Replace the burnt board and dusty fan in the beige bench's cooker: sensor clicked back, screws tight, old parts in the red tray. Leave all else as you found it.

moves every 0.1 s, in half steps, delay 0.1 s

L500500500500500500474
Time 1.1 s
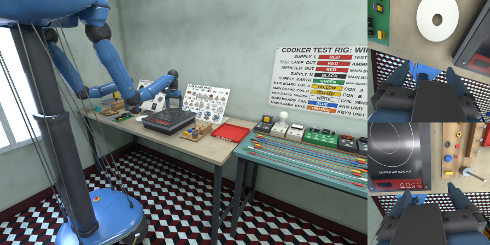C523 R481607569500600500589500454094e424571518 L395622607500600500589500454094e329572563

R506500491507500503500
R515500477515502507500
R521500468519502509500
R521500468517502507500
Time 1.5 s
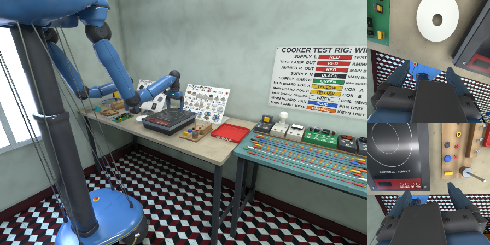C523 R483607566497600507588506454094e425572516 L395622607500600500589500454094e329572563

R514500478514502505500
R505500489
hold
R498500501
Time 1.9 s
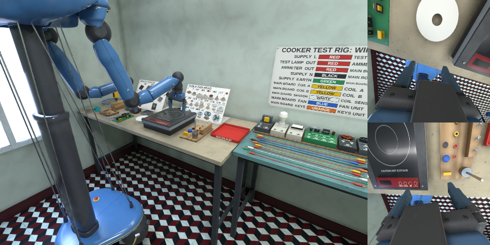C523 R486607562493599515588513454094e425572512 L395622607500600500589500454068e329572563

hold
R500500500
hold
hold
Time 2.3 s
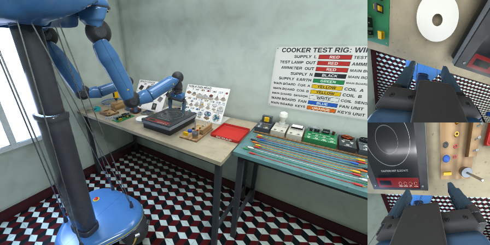C523 R486607562493599515588513454094e425572512 L395622607500600500589500454068e329572563

hold
B499503496
B498511487
B496523474
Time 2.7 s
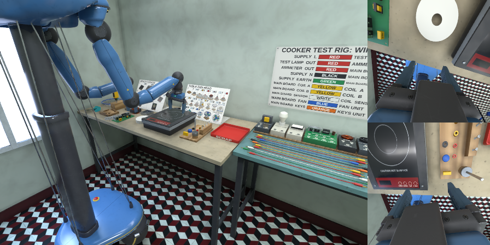C523 R486608561493599515587513453094e425572512 L396622607500600500588500453068e329572563

B494533463
B493541453
B493547446
B493551441
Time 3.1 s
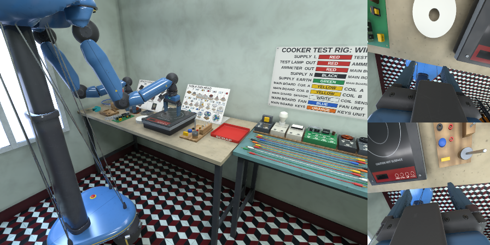C523 R477607548495599516581513442094e412572508 L393622605500600500582500443068e323572568

B493552440
B493550442
B493546447
B494539454
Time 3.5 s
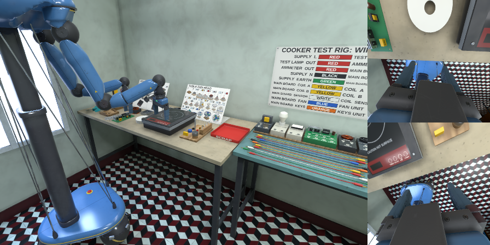C523 R461607532498599516569513429094e390572503 L389622603500600500570500429068e313572579

B495531464
B496520476
B498509489
L505500496
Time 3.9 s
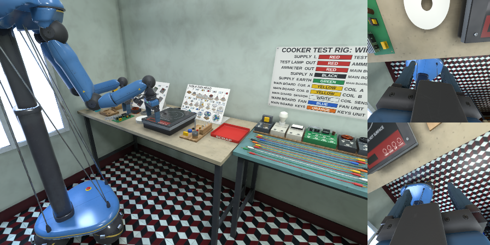C523 R451607525500599516562512422094e376572503 L386622602501600500563499422068e309572587

hold
hold
hold
hold
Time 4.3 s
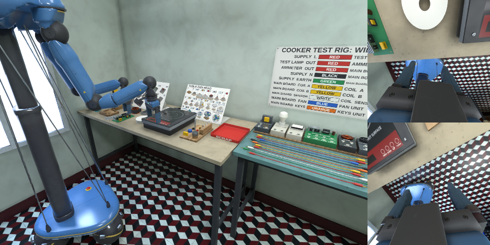C523 R452608524500599516562513422094e376572503 L387622601500600500563500422068e309572587

hold
hold
hold
L493496525500498500500
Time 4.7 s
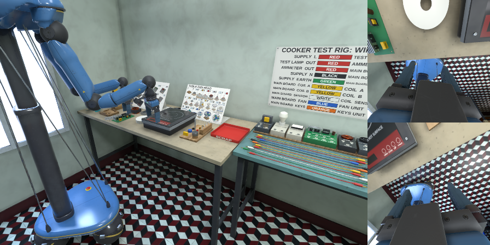C523 R452607524500599516562513422094e376572503 L386622602500600500563499422068e308572587

L480490554500496500500
L468482582500494497500
L458478602500492497500
L452474611502492499500
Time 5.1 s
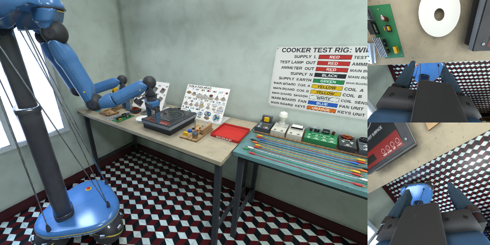C523 R452607524500599516562513422094e376572503 L382619616502600500566499425068e306573590

L450470612503492500500
L449468611504492499500
L449466611504492499500
L449464611503492500500
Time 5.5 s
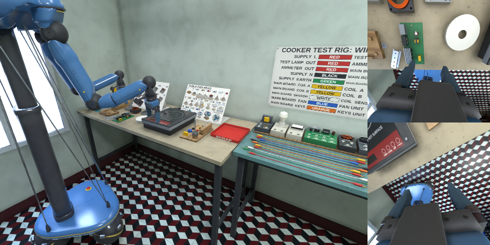C523 R452607524500599516562513422094e376572503 L370613640503600501570499429068e303573596

L450464612504494502500
L453464613505494504500
L455462612504494502500
L455462612502494503500
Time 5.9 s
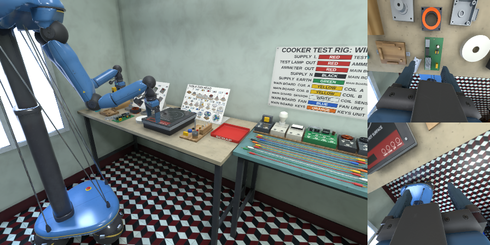C523 R452607524500599516562513422094e376572503 L359605665502600504574501433068e305570606

L455464612502494503500
L452464611500494503500
L447466610500494503500
L441470607498494501500
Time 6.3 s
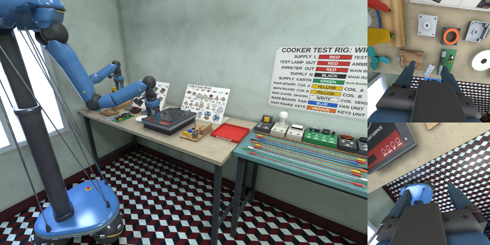C523 R452607524500599516562513422094e376572503 L348597690500600503577502436068e307563622

L438474602498494501500
L434476597498496501500
L435482587497496500500
L442492569499496498500
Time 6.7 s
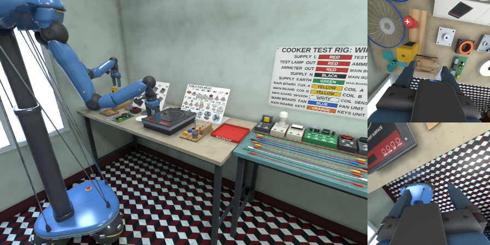C523 R452607524500599516562513422094e376572503 L334592712499600501579501439068e305553638

L450502554500496500500
L467512533500498500500
L483516517
L494512505
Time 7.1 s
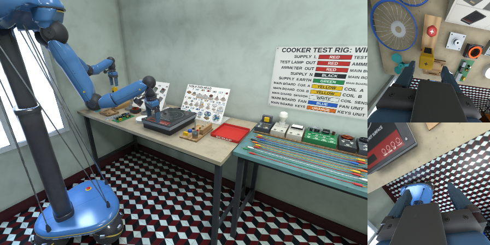C523 R452607524500599516562513422094e376572503 L324593722500600500580500441068e301547647

L498502501
hold
hold
hold
L500526500
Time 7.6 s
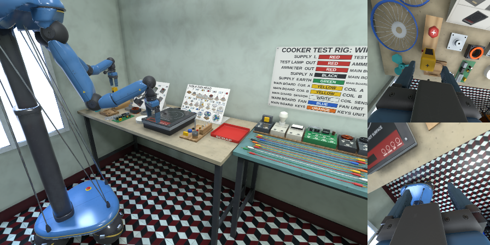C523 R452607524500599516562513422094e376572503 L324594723500600500580500441068e300546647

L497554500
L497574500
L497582502
L497572500
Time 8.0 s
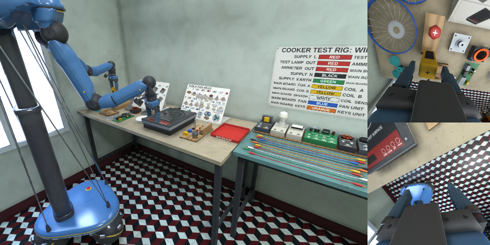C523 R452607524500599516562513422094e376572503 L323604723500600500580500441068e300547646

L497550500
L498526501
hold
hold
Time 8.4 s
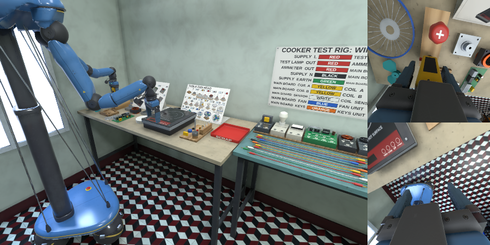C523 R452607524500599516562513422094e376572503 L323617723500600500580500441068e300546647

L500498500500500500466
hold
hold
hold
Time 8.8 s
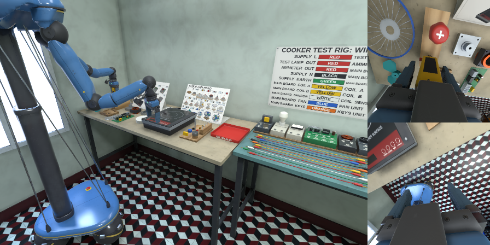C523 R452607524500599516562513422094e376572503 L323616723500600500580500441062e300546647

hold
hold
hold
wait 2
R486500525502500499460 L500482500
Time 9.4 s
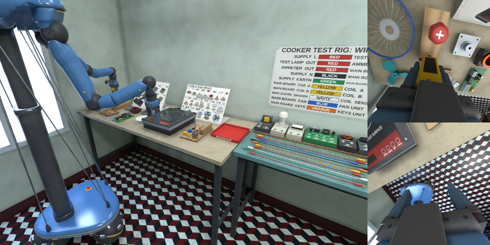C523 R452607524500599516562513422094e376572503 L323616723500600500580500441046e300546647

R473502554500500497460 L500462500
R457502580502500496460 L498438501
R446502599504498495500 L498422501
R437502607506498491500 L499420498500498500500
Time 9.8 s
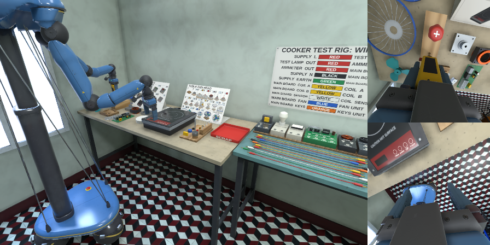C523 R445608538502599517562512422087e371574505 L323607723500600500580500441046e300547647

R433500608507496490460 L505430494500496500500
R433498608510496490460 L527452476500488500500
R435498609511496487460 L552472455500478500500
R438498612514494485463 L574488434500470500500
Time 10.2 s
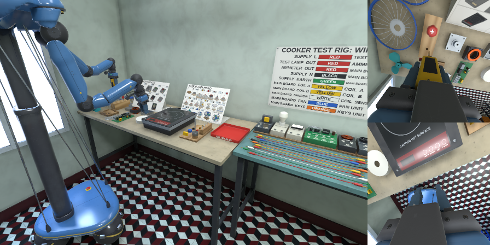C523 R430608562510597522565510425030e362576507 L327594720500600500584500446046e301548646

R439498613515492484500 L587496422500466500500
R442496614518494480500 L589502416500466500500
R444496614518494477500 L587504412500466500500
R446498616518494474500 L586504411500468500500
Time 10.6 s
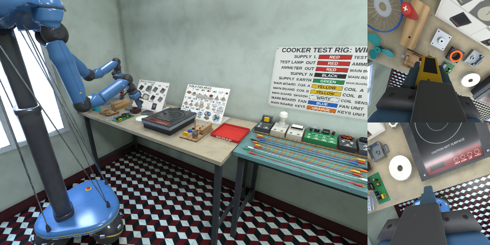C523 R416608587522592533570508429000e356576508 L346594703500600501595501470046e308554636

R444498617519494472500 L587502412499472498500
R442496614521494470500 L587500412499474498500
R442496611523494471500 L587500412500472500500
R449496601521492475500 L587498412500472500500
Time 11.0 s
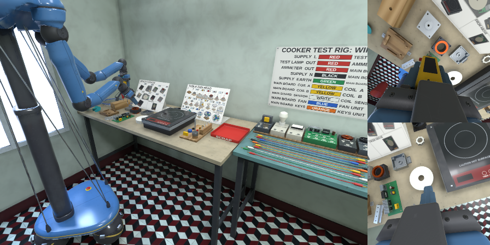C523 R404607612539580546574503432000e353576511 L366595683500600500600500491046e315558625

R461496585519492479500 L587494412499472498500
R485496568514494485500 L587494412499470498500
R504496549507496490500 L586494411499466498500
R509496526 L584494412497462500500
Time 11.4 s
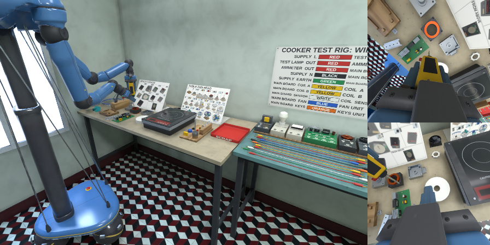C523 R397607630547567557577500436000e352575518 L385595664500600500599500515046e324558617

R502500506502498499500 L582494416497462500500
L571494424497464500500
R500498497 L560494432497464500500
L544492448498470501500
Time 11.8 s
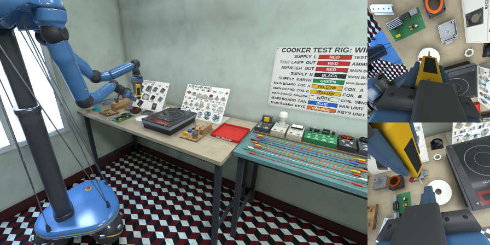C523 R398607632548566558577499437000e353574520 L403594646499600498591501542046e333554611

R501498502 L530494463498478501500
R510500507 L516496481
R519500513
R519500513
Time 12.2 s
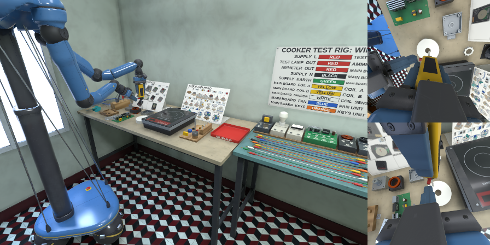C523 R400607633548566558577499437000e353574521 L408594639499600497584503554046e338551608

R515498511
R513498508 L497498500498498501500
R511498505 L499496498
hold
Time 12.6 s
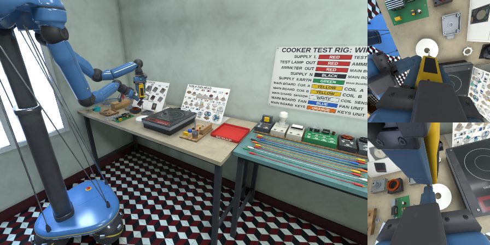C523 R403607635548566558578499437000e354573524 L409594640500600497584501555046e338551609

L494500495498502504500
hold
hold
R479498488 L503496473498512504500
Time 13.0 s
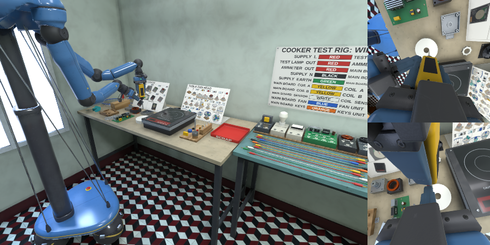C523 R403607635547567558578499437000e355573524 L409594640501600498584501554046e338551608

R457500472502500499500 L510492446498528504500
R454514450507498500500 L521486420498544501500
R462524434514498499500 L525484405499554498500
R475532432520494498500 L523486402499558498500
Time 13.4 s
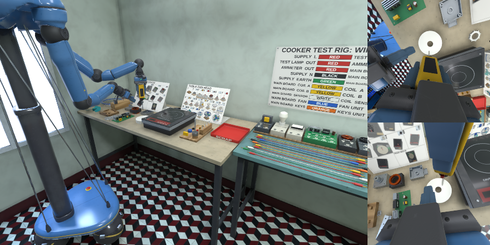C523 R395609627547564560578501437000e352575516 L413592627499600497595502531046e340551604

R485532439524492500500 L520488409500560500500
R492526454523492501500 L516490424502560499500
R494516472517494500500 L514492438500560497500
R496508488 L510496453499558498500
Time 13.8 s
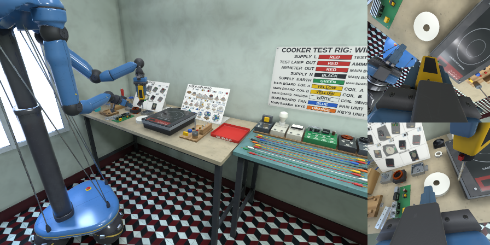C523 R393615615544553572581511443000e347577497 L417590608498600499599501486046e342551595

R498502497503500500500 L510498463499552498500
R500500500 L507498473499544498500
L506500478499536498500
L504506485502524499500
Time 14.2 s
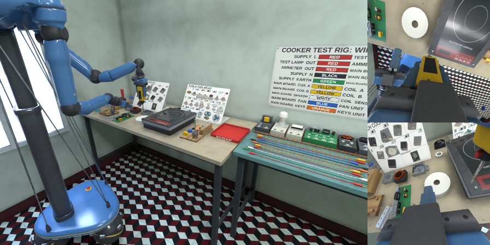C523 R392616614543551574581513443000e347577494 L419590601499600498587500450046e343551591

L500510490502514499500
L499506496500508500500
hold
hold
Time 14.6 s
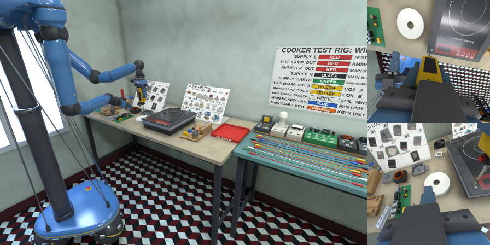C523 R392616614543551574581513443000e347577494 L420592599499600499581500441046e343551590

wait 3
L499496498
hold
hold
L505502494
L511506487
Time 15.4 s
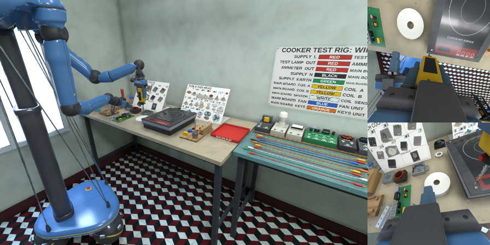C523 R392616614543551574581513443000e347577494 L420592599499600499581500441046e343551590

L512508489
L508510494
L503514498
L499516498
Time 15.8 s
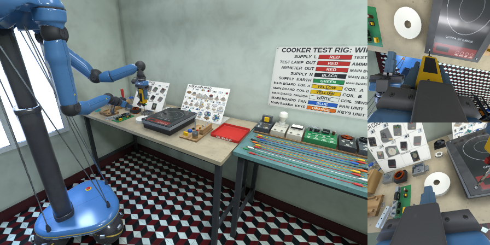C523 R393616614543551574581513443000e347577494 L422595597499600499581500441046e344550589

L497518500
L499518498
L499516498
L499520498
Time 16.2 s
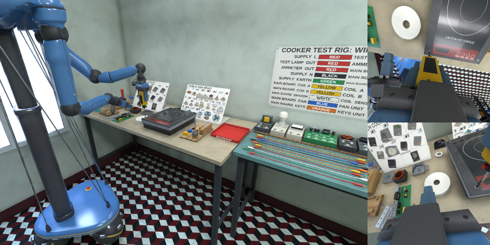C523 R392616614543551574581513443000e347577494 L422598597500600500581500441046e344550589

hold
hold
hold
hold
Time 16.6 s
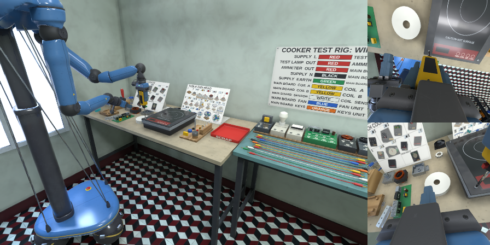C523 R392615614543551574581513443000e347577494 L422598597500600500581500441046e344550589

hold
L497520500
hold
hold
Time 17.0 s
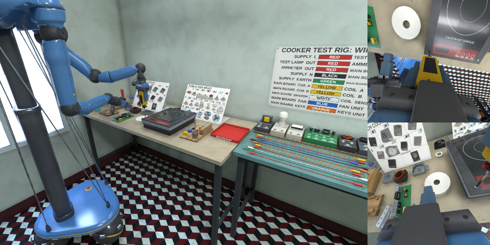C523 R392615614543551574581513443000e347577494 L422598597500600500581500441046e344550589

hold
L497520500
hold
hold
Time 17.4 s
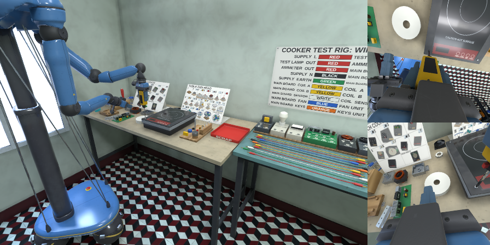C523 R392615614543551574581513443000e347577494 L422598597500600500581500441046e344550589

hold
hold
L498520501
hold
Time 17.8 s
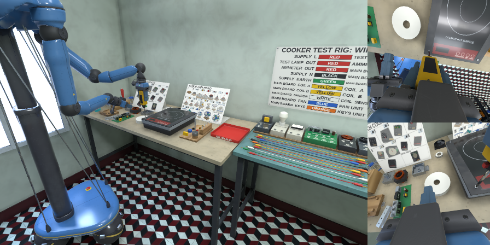C523 R392615614544551574581513443000e347577494 L422597597500600500581500441046e344550589

hold
hold
L497520500
hold
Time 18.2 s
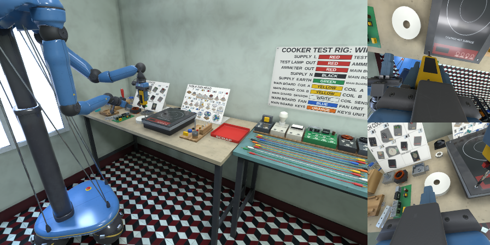C523 R392615614543551574581513443000e347577494 L422597597500600500581500441046e345550589

hold
hold
hold
hold
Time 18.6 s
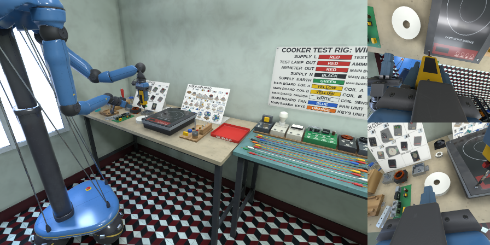C523 R392615614543551574581513443000e347577494 L422597597500600500581500441046e344550589

L497498500
L499476498
L501460487498504501500
L499460471500512500500
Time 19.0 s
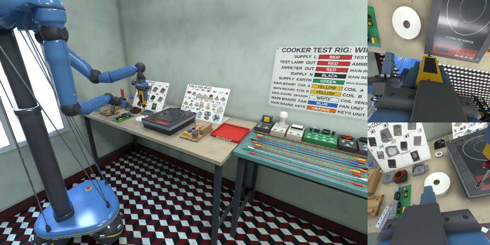C523 R393616614543551574581513443000e347577494 L422596597499600499581500441046e344550589

L495472435500526500500
L496480402500540503500
L496486389501548502500
L499486392500548500500
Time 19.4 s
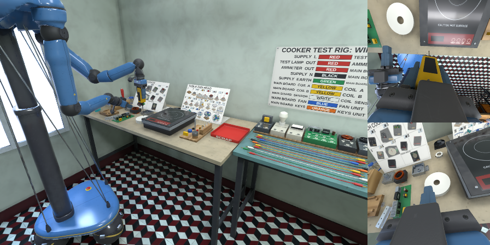C523 R392616614543551574581513443000e347577494 L422589583498600499568501427046e345549583

L497490414500540500500
L497492441499526498500
L496496471499512498500
L499496491
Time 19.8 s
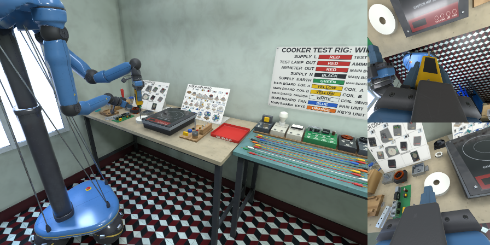C523 R393616614543551574581513443000e347577494 L422588564499600500544501410046e345549574

hold
L501498502
hold
hold
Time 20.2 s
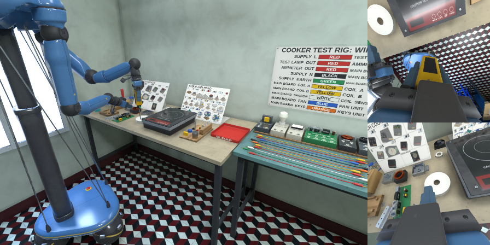C523 R392616614543551574581513443000e347577494 L422587563499600500542500409046e345548573

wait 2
L500498500
hold
L500498500
hold
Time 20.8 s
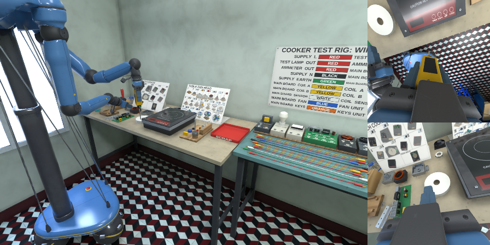C523 R392616614543551574581513443000e347577494 L422588563499600500542500409046e346548573

B501499500
B506497500
B512493500
B518489500
B523485499
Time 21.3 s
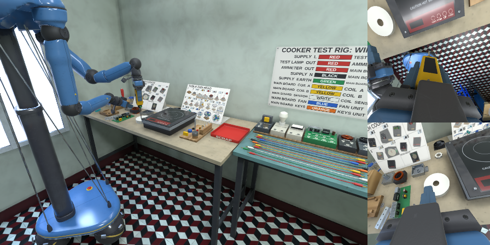C523 R395615615544551574581513443000e350577495 L424587563499600500542500409046e348548574

B528483499
B531481500
B533479500
B534478499
